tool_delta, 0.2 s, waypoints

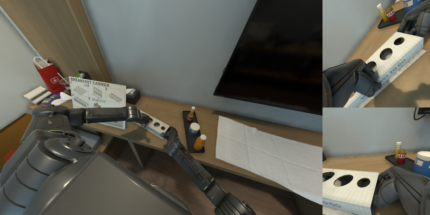R 34 646 370, -51 73 46, 66 -2 75, 16, tips 18 20 104, 16 60 105, 5 37 61, -8 34 54, -18 33 49. L -106 626 404, -8 99 -12, -55 -14 -82, 0, tips 12 -34 102, 15 -43 101, 6 -38 52, -9 -36 47, -18 -35 43. Base. Camera 657, 0 74 67, 100 0 0

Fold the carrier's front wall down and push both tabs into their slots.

R489500511502497501501t494500500i497499500m500500500r500500500l500499501 L500496507498500500500t503473485i505524484m500500500r501501500l501501500 B500500500
